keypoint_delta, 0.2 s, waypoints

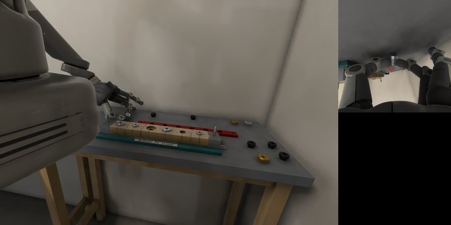R -172 249 633, 69 72 3, 23 -26 94, 12, tips 0 -20 158, 30 95 176, 0 15 160, -30 95 176. Base. Camera 268, 2 33 94, 100 -5 0

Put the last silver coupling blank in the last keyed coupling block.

R496502500503497512498503490t500505498i500500500m500492497r500500500 B500500500
